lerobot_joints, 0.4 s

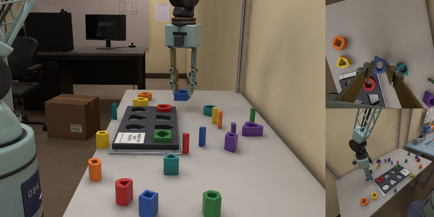R joints -34 27 114 1 37 -35, 593 378 87, 2 3 -100, 92 -39 0, 47. Torso joints 30. Base. Camera 520 -852 378, 0 96 -29, 100 1 1
{"j1.pos": -33.5, "j2.pos": 27.4, "j3.pos": 113.9, "j4.pos": 1.3, "j5.pos": 37.1, "j6.pos": -34.7, "grip.pos": 27, "t1.pos": 30.0, "forward.pos": 0.0, "left.pos": 0.0, "turn_left.pos": 0.0}

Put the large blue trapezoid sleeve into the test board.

{"j1.pos": -27.5, "j2.pos": 21.6, "j3.pos": 123.9, "j4.pos": 0.3, "j5.pos": 34.6, "j6.pos": -56.7, "grip.pos": 21, "t1.pos": 30.0, "forward.pos": 0.0, "left.pos": 0.0, "turn_left.pos": 0.0}
